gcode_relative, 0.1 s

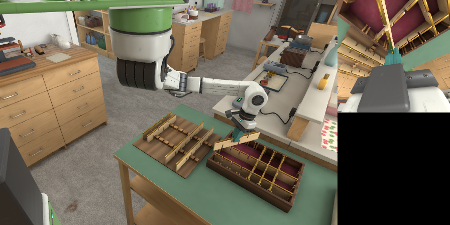R 770 4 963, -18 2 -98, -11 -99 -1, 4. Base. Camera 151 -481 1616, 39 71 -59, 89 -45 4

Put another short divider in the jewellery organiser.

G91 G1 X5.3 Y-9.0 Z0.1 A-0.2 B-0.5 C4.4 S0.0
